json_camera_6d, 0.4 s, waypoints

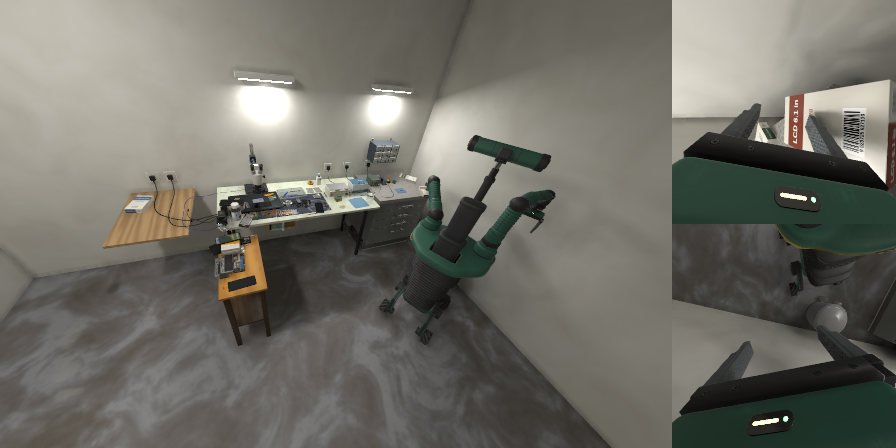R 1315 22 1584, -12 78 61, -74 -48 47, 110. L 985 -403 2378, 30 -9 95, -30 94 18, 78. Base. Camera 1105, 12 -78 -61
{"right": {"position": [1.315, 0.022, 1.584], "rotation": [-0.663, 0.396, -0.635, -0.739, -0.479, 0.473], "gripper": 0.110}, "left": {"position": [0.985, -0.403, 2.378], "rotation": [0.904, 0.341, -0.258, -0.300, 0.936, 0.184], "gripper": 0.078}, "base": [0.000, 0.000, 0.000]}

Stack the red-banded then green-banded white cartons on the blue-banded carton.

{"right": {"position": [1.315, 0.020, 1.585], "rotation": [-0.663, 0.396, -0.635, -0.739, -0.479, 0.474], "gripper": 0.110}, "left": {"position": [0.989, -0.403, 2.347], "rotation": [0.923, 0.322, -0.212, -0.266, 0.930, 0.254], "gripper": 0.080}, "base": [0.000, 0.000, 0.000]}
